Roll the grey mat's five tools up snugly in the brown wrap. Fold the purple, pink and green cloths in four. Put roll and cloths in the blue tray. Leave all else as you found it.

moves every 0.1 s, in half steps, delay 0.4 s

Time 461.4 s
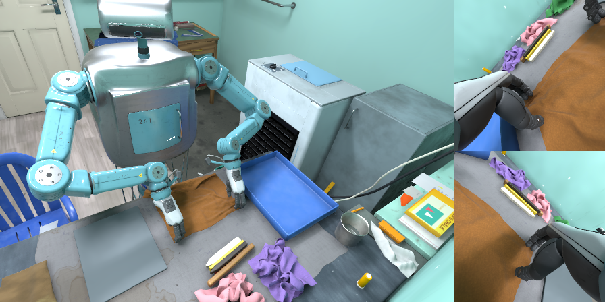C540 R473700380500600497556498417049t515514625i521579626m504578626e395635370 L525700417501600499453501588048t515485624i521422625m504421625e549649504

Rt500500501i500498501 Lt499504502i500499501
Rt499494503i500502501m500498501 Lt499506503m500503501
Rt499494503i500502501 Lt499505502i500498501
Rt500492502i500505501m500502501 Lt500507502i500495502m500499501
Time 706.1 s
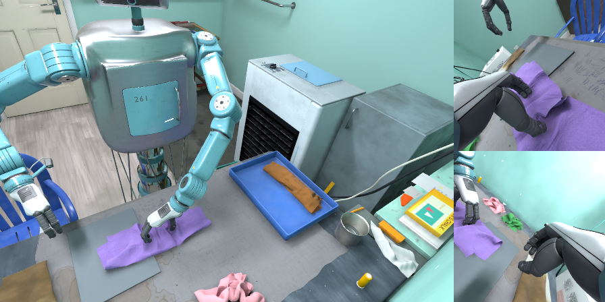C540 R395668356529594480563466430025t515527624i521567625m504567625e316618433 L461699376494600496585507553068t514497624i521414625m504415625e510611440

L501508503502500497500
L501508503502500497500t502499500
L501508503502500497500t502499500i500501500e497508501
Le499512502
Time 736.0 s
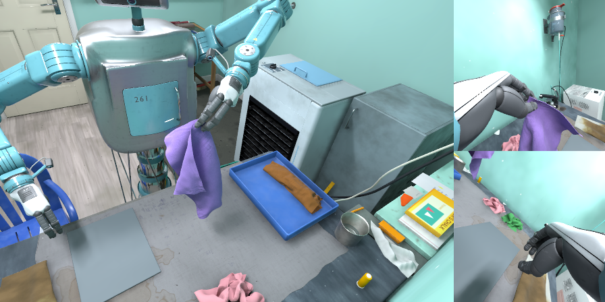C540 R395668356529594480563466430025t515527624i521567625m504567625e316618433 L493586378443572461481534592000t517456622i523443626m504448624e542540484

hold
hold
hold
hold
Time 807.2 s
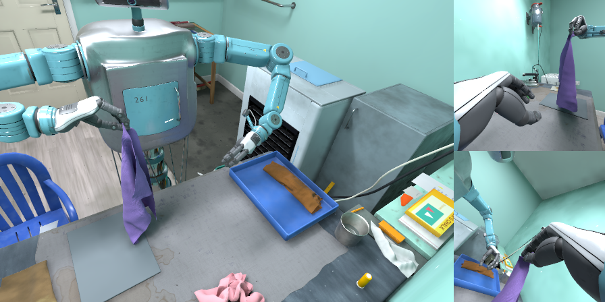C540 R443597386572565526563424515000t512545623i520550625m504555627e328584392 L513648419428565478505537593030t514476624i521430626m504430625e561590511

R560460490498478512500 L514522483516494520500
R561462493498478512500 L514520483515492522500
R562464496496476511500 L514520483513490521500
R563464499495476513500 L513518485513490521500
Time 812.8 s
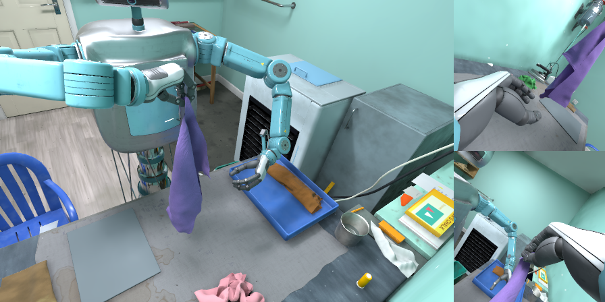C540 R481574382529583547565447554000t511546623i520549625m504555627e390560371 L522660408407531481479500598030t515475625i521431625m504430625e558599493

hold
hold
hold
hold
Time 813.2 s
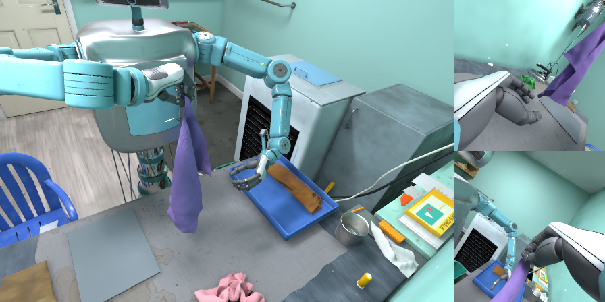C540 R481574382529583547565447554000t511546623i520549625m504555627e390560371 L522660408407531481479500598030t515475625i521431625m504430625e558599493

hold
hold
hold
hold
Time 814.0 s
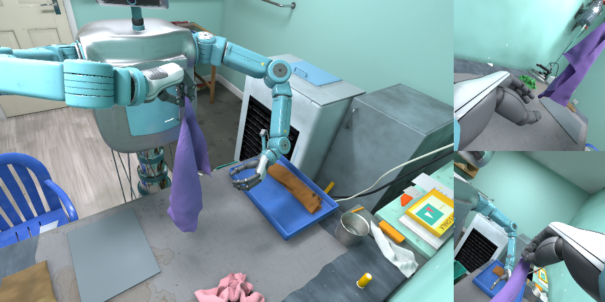C540 R481574382529583547565447554000t511546623i520549625m504555627e390560371 L522660408407531481479500598030t515475625i521431625m504430625e558599493

hold
hold
hold
hold
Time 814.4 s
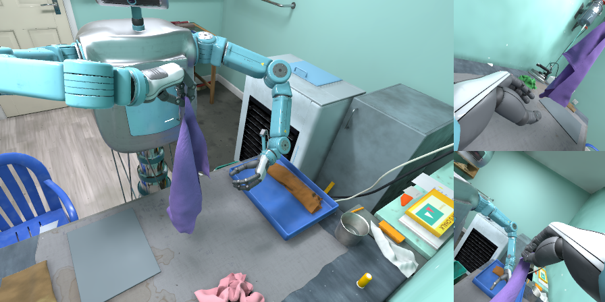C540 R481574382529583547565447554000t511546623i520549625m504555627e390560371 L522660408407531481479500598030t515475625i521431625m504430625e558599493

R500500500500498500500 L497502496501500503500t500496500i500503500m501504500
L493504492501502507500t501495499m501501500
R501500498500496500500 L490506485500502512500t501488497i500507498m500504499
R501500498500494500500 L489508482500502516500t500498500i500502500m500501500
R500500500500494500500 L487510481502502517500t500493498i500505499m500503499
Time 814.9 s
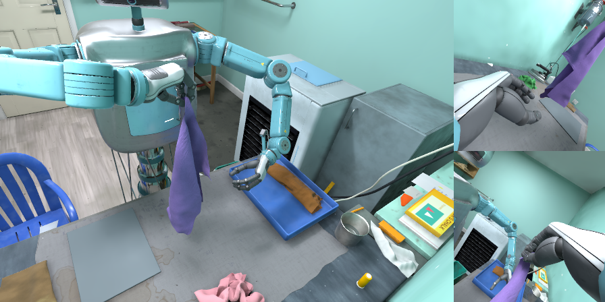C540 R481574382529583547565447554000t511546623i520549625m504555627e390560371 L522660408407531481479500598029t515475625i521431625m504431625e558599493

R500500500500494500500 L486510480502500517500t500505501i500498501m500501500
R500500500500494500500 L486508480502500517500
R500500500500494500500 L486508480501502519500
R500500500500494500500 L486510480501502519500
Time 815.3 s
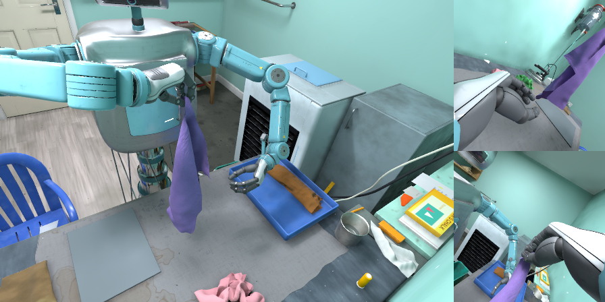C540 R481574382527583548563447557000t511546623i520549625m504555627e392560371 L520661405404522482481498598018t515468623i521436625m504434625e557602489

R500500500500494500500 L485510482502500517500
R500500500500494500500 L485508482502500517500
R502500501500494500500 L486508480502500517500
R501500498500494500500 L484510480501500519500
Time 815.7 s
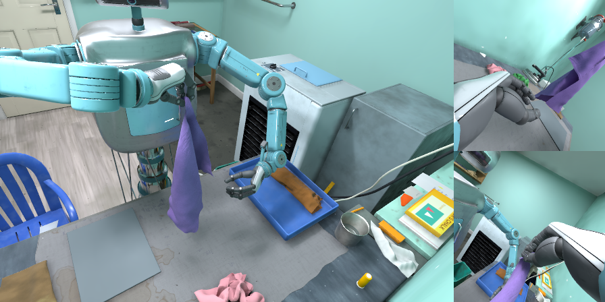C540 R481574382525583549560447559000t511546623i520549624m504555627e394561372 L517662401402509484483494598021t515471624i521435625m504435625e553608483

R501500498500494500500 L484510480501500519500
R500500500500494500500 L484510480502500517500
R500500500500494500500 L486508480502500517500
R500500500500496500500 L485508482502500517500
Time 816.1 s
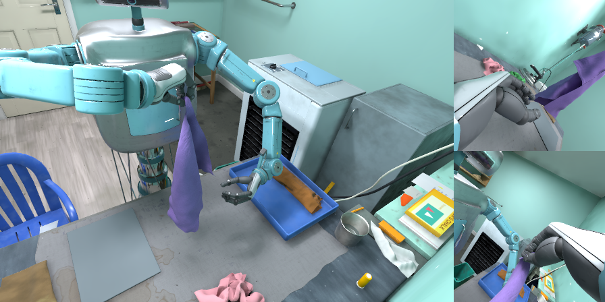C540 R481574382523583550558447562000t511546623i520549624m504555627e397561372 L514663397401497484484491598022t515472624i521435625m504435625e549614478

R500500500500496500500 L483508481502500517500
R500500500500494500500 L483510481502500517500
R502500501500494500500 L486510483502500517500
R502502501500496500500 L489506487502500513500
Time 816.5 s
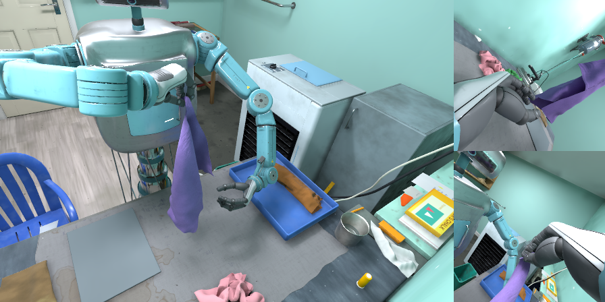C540 R481574382521583551555446564000t511546623i520549624m504555627e399561372 L511665393403484484486488598022t515472624i521435625m504435625e543621473

R500500500500496500500 L492504491501500510500
hold
R500500500
L501500498
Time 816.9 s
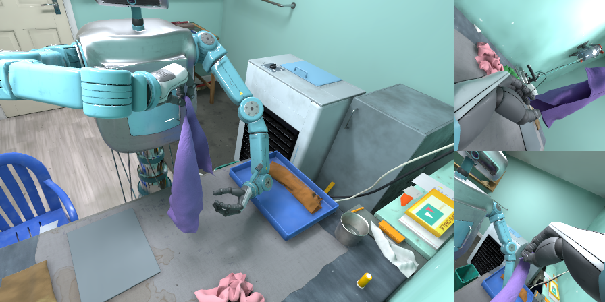C540 R481574382519583552553446566000t511546623i520549624m504555627e402562373 L507666389405473484488485598022t515472624i521435625m504435625e535627468

hold
L498500499
hold
hold
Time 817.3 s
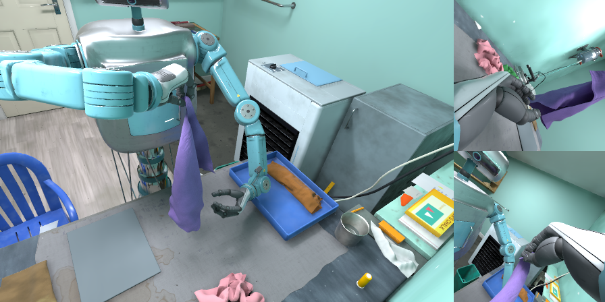C540 R481574382518583552552446567000t511546623i520549624m504555627e403562373 L507666388406470484488484598022t515472624i521435625m504435625e531629467

hold
hold
hold
hold
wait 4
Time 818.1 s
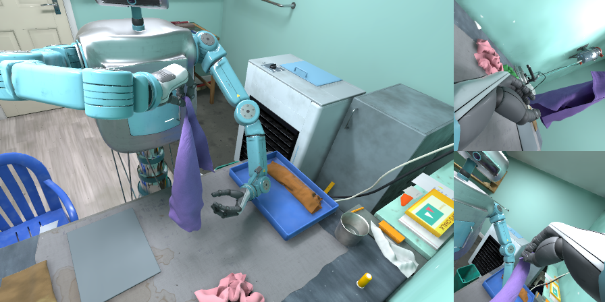C540 R481574382518583552552446567000t511546623i520549624m504555627e403562373 L507666388406470484488484598022t515472624i521435625m504435625e531629467

hold
hold
hold
hold
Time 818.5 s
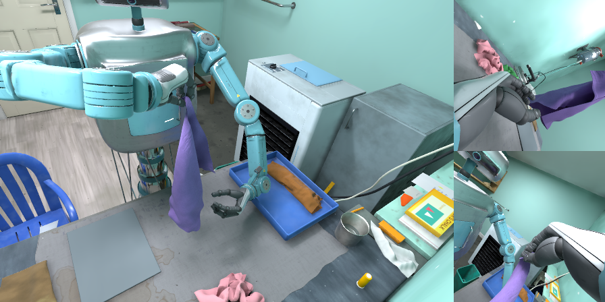C540 R481574382518583552552446567000t511546623i520549624m504555627e403562373 L507666388406470484488484598022t515472624i521435625m504435625e531629467

hold
hold
hold
hold
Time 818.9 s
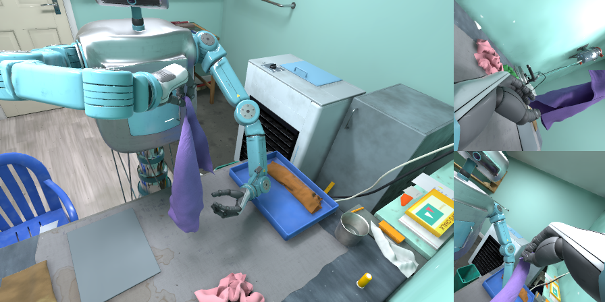C540 R481574382518583552552446567000t511546623i520549624m504555627e403562373 L507666388406470484488484598022t515472624i521435625m504435625e531629467

hold
hold
hold
hold
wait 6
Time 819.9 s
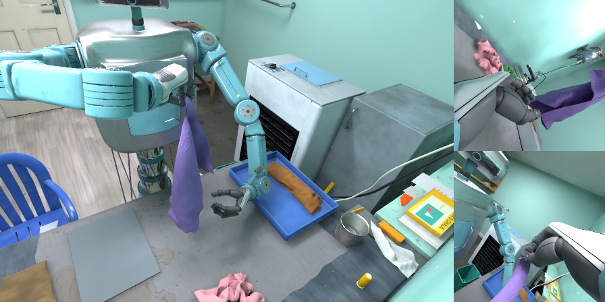C540 R481574382518583552552446567000t511546623i520549624m504555627e403562373 L507666388406470484488484598022t515472624i521435625m504435625e531629467

hold
hold
hold
hold
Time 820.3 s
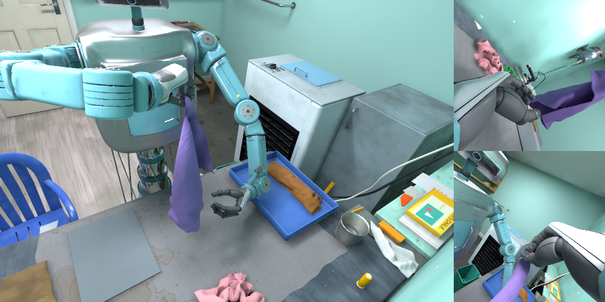C540 R481574382518583552552446567000t511546623i520549624m504555627e403562373 L507666388406470484488484598022t515472624i521435625m504435625e531629467

hold
hold
hold
hold
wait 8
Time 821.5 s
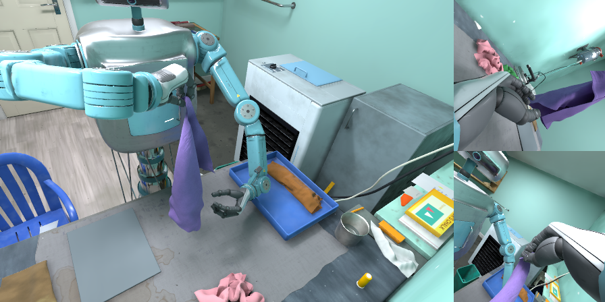C540 R481574382518583552552446567000t511546623i520549624m504555627e403562373 L507666388406470484488484598022t515472624i521435625m504435625e531629467

hold
hold
hold
hold
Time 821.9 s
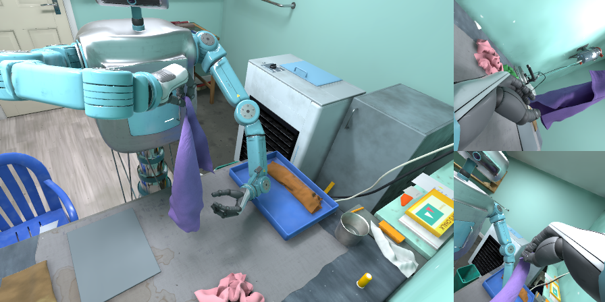C540 R481574382518583552552446567000t511546623i520549624m504555627e403562373 L507666388406470484488484598022t515472624i521435625m504435625e531629467

hold
hold
hold
hold
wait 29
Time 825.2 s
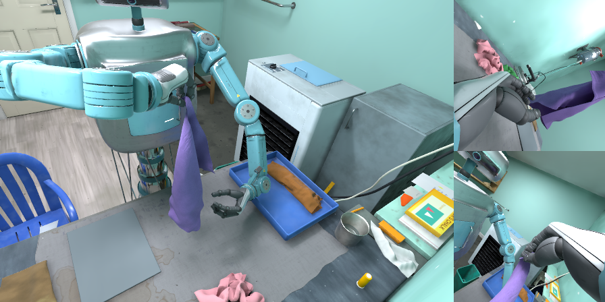C540 R481574382518583552552446567000t511546623i520549624m504555627e403562373 L507666388406470484488484598022t515472624i521435625m504435625e531629467

hold
hold
hold
hold
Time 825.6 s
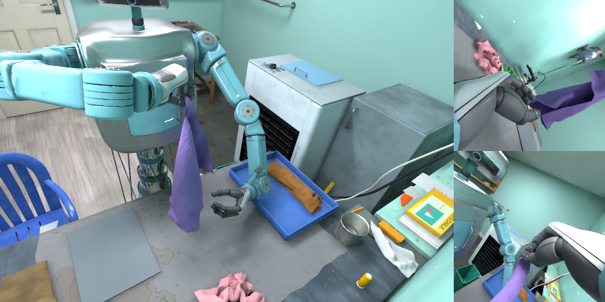C540 R481574382518583552552446567000t511546623i520549624m504555627e403562373 L507666388406470484488484598022t515472624i521435625m504435625e531629467

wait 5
L500500500500498500500
L500500500504494497500
L499498502508488493500
L495496504513484489500
L490494506516482488500
L484492505518482489500e546464540
L479492504514484492500e534474533
L476494505510490494500
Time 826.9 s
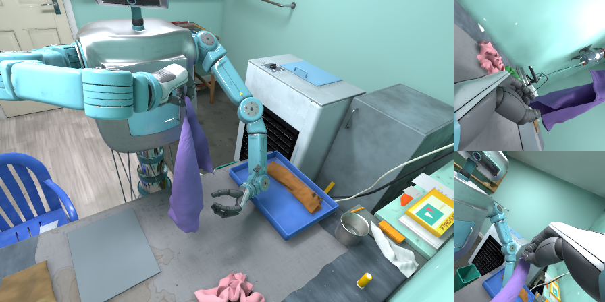C540 R481574382518583552552446567000t511546623i520549624m504555627e403562373 L506666388406472479484481597022t515472624i521435625m504435625e536627470

L477492503506494497500
L480492503504496497500
L480494503
L483494502
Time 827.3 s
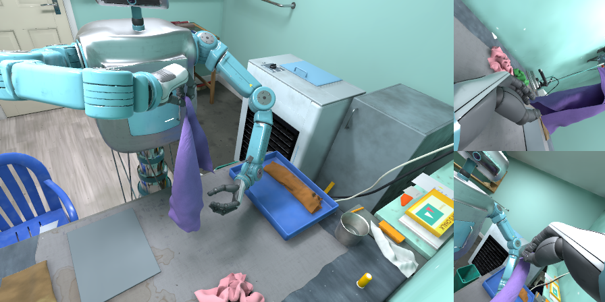C540 R481574382518583552552446567000t511546623i520549624m504555627e403562373 L503666388408483464470473591022t515472624i521435625m504435625e546620478

L484494500
L486496501
L485498503
L485496503
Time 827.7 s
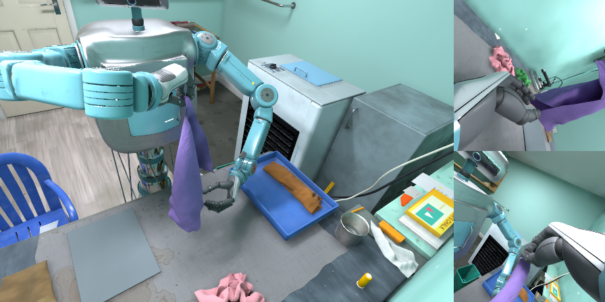C540 R481574382518583552552446567000t511546623i520549624m504555627e403562373 L499664389409486461466470589022t515472624i521435625m504435625e548619481

L485496503
L487496502
L487496502
L486496501
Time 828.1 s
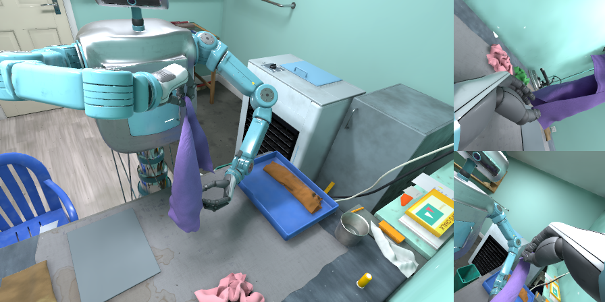C540 R481574382518583552552446567000t511546623i520549624m504555627e403562373 L496663389409486461466470589022t515472624i521435625m504435625e548620482

L486496501t500498500i500503500m500502500
Lt500497500i500502500m500501500
L499500497t500491498i500506498m500502499
L502502497t500497500i500504500m500504500
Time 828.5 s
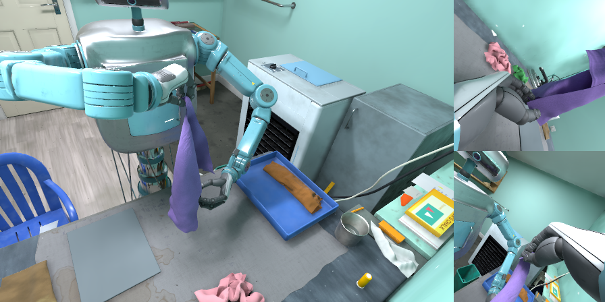C540 R481574382518583552552446567000t511546623i520549624m504555627e403562373 L493662390409486461466470589022t515472624i521435625m504435625e548621483

L500502496t500498501i500503501
L500502496t500500501i500502501m500503501
L502500497t500497501i500505500m500504501
L502500497t500496500i500506500m500504500
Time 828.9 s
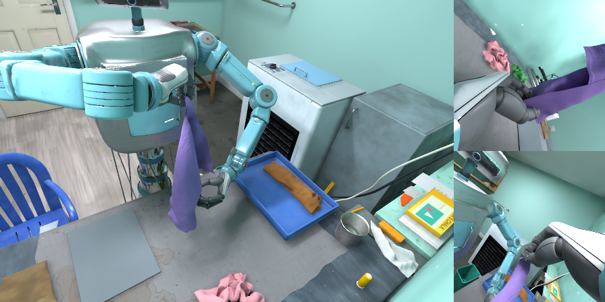C540 R481574382518583552552447567000t511546623i520549624m504555627e403562373 L491662390409486461466470589016t515468624i521438625m504436625e547621483

Lt500495500i500506500m500505500
Lt500495500i500506500m500506500
Lt500495500i500507499m500505500
Lt500495500m500506500
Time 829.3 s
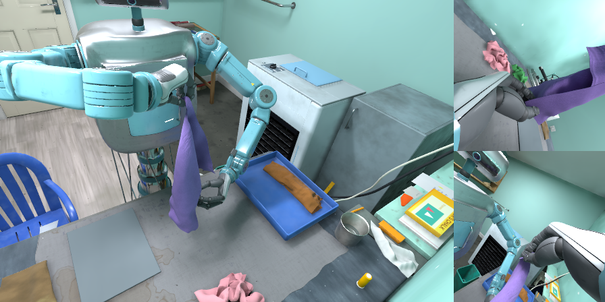C540 R481574382518583552552447567000t511546623i520549624m504555627e403562373 L491662389409486461466470589009t515466624i521442626m504441626e547621482

Lt500492499i500506498m500506499
Lt500492498i499506498m500502499
Lt502482493i498512495m500505497
Lt503473489i497518492m501508495
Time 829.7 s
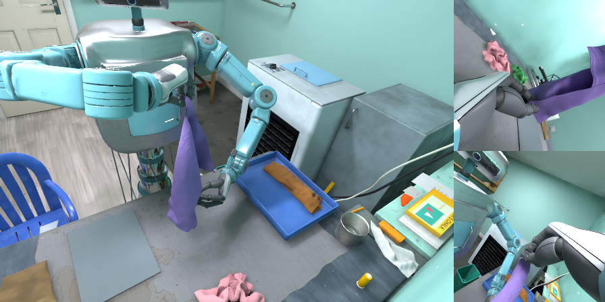C540 R481574382518583552552446567000t511546623i520549624m504555627e403562373 L491662388409486461466470589000t515462625i522448626m504447626e547621482

Lt503471488i497520491
Lt504471488
hold
hold
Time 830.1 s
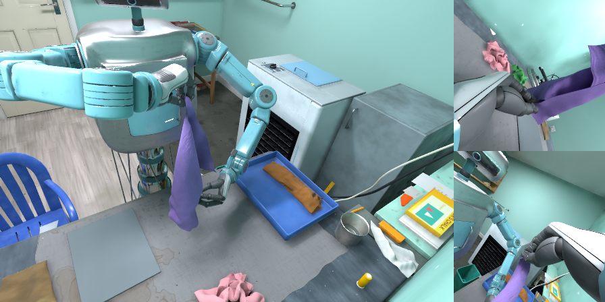C540 R481574382518583552552446567000t511546623i520549624m504555627e403562373 L491662388409486461466470589000t514461626i522449626m504450626e547621482

hold
hold
hold
hold
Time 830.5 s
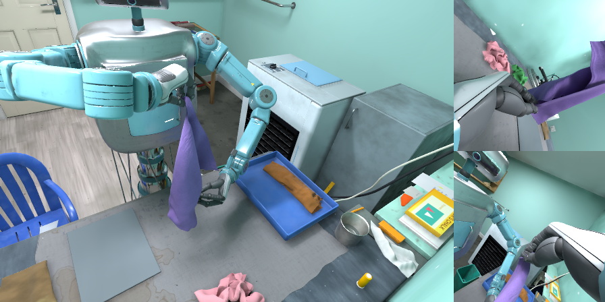C540 R481574382518583552552447567000t511546623i520549624m504555627e403562373 L491662388409486461466470589000t513461625i521450625m505451625e547621482

hold
hold
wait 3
R495502497501506498500 L510490506498502495500
R488504493502514497500 L523478515495504488500
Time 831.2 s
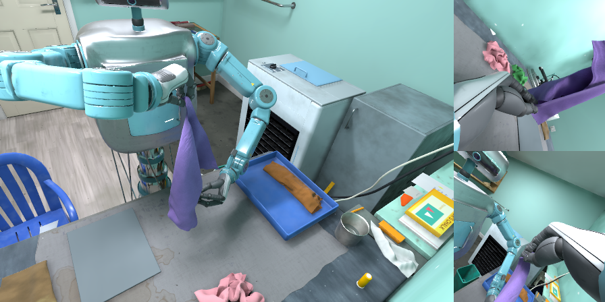C540 R481574382518583552552446567000t511546623i520549624m504555627e403562373 L491662388409486461466470589000t513461625i521450625m505451625e547621482

R478508490503522495500 L535466524490504481500
R474510490506528494500 L541460530489506475500
R469514490507530492500e409506490 L542456531488508473500
R466516490505528491500 L541456530489508471500
R464518491504528489500 L535458527489508471500
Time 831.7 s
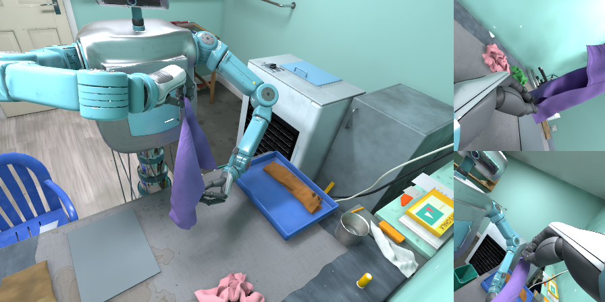C540 R480575382522583552554445564000t511546623i520549624m504555627e399562372 L494660390408489462466473590000t513461625i521450625m505451625e549619484

R464520491504526489500 L528462523486508472500
R463522493505526491500 L521464516486508472500
R461522492503524490500 L514466512486508472500
R458526493504524489500 L509466512486508472500
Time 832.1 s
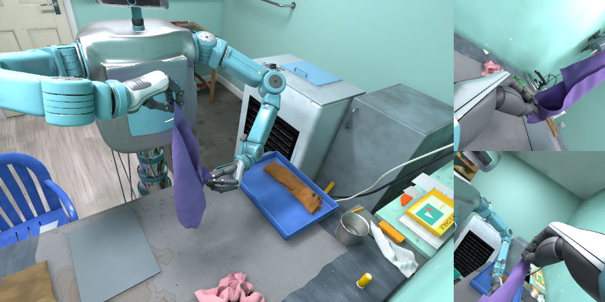C540 R474577379536579549563440550000t511545623i520549625m504555627e380564370 L502652396406504467466487593000t513461625i521451625m505451625e555608491

R455530495502522488500 L508468511486508472500
R452534496502522488500 L506468510486508472500
R451536498502522488500 L504470509485508473500
R449540501502522488500 L504472509485510473500
